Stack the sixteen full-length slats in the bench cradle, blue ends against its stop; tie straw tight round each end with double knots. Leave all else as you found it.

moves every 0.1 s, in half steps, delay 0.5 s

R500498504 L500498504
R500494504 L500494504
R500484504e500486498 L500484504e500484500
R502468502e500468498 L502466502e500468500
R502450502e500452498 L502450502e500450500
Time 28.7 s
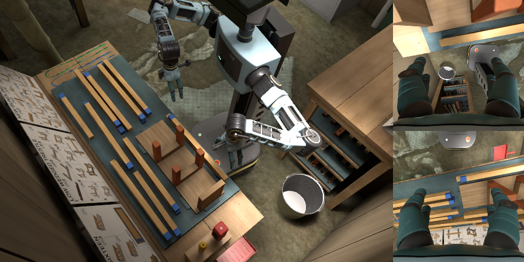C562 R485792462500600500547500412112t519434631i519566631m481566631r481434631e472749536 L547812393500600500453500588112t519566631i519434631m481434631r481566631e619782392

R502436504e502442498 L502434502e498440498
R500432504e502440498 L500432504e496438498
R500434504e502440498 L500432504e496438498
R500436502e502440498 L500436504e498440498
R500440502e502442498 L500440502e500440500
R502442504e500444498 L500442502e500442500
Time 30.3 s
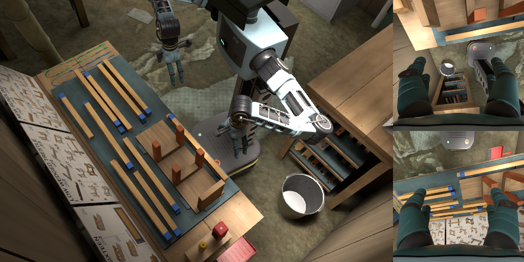C562 R485764462500600500547500412112t519434631i519566631m481566631r481434631e473722536 L547784393500600500453500588112t519566631i519434631m481434631r481566631e618755391

hold
L494498499496504502500
L476498486491510511500
L452498467480522520500
L424492442465538532500
L395480416448554542500
L370460393426572546500
L355430376400590544500
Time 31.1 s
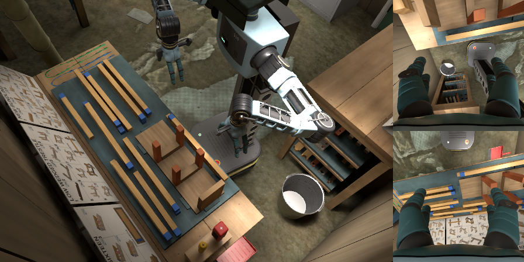C562 R485763462500600500547500412112t519434631i519566631m481566631r481434631e472720536 L547782393500600500454500589112t519566631i519434631m481434631r481566631e619753392

L344394371371606537500
L343356381344616524500
L350324409318620509500
L360302448292618491500
Re500502496 L377286495271608479500e485470495
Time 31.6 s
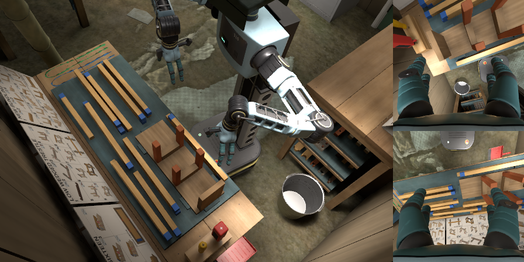C562 R485763462500600500547500412112t519434631i519566631m481566631r481434631e472720536 L530781380477595479478516596112t519566631i519434631m481434631r481566631e616750390

L397274537256594473500e488456499
L425280572249578467500e492446503
L455314591251560465500e499442508
L481368592267544464500
L502422578289534461500
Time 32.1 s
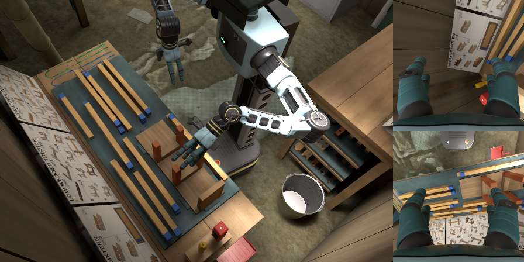C562 R485763462500600500547500412112t519434631i519566631m481566631r481434631e472720536 L498752356431542442530591530112t519566631i519434631m481434631r481566631e611746388

L514464557317524463500
L522492534350516465500
L522506516386510471500
L517508506424506480500
L511506505459504488500
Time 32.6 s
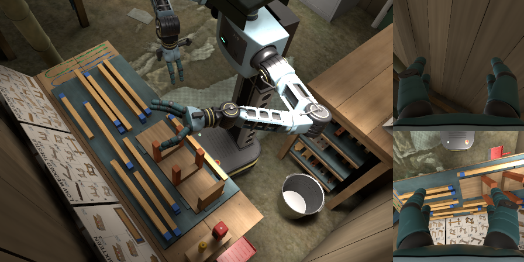C562 R485763462500600500547500412112t519434631i519566631m481566631r481434631e472720536 L481711368405481476523506403112t519566631i519434631m481434631r481566631e609735389

L506502503481502494500
hold
hold
hold
hold
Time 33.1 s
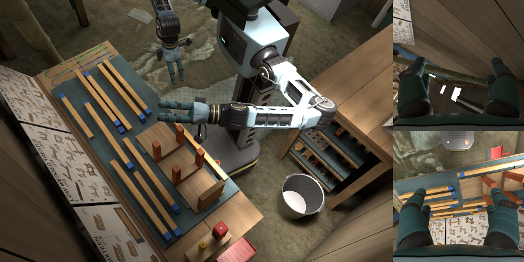C562 R485763462500600500547500412112t519434631i519566631m481566631r481434631e472720536 L484708375400495503503415447112t519566631i519434631m481434631r481566631e612729391

hold
L503498506
L503496510
hold
hold
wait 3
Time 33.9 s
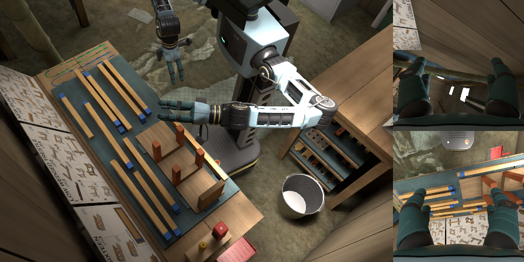C562 R485763462500600500547500412112t519434631i519566631m481566631r481434631e472720536 L484709375400497504501413451112t519566631i519434631m481434631r481566631e612728391

L503506512496502496500
L505524534480512486500
L511558563457524472500
L524598592429542455500e509486509
L549642606407558437500e511480513
L585678602389572421500e516476516
L629698579382584410500
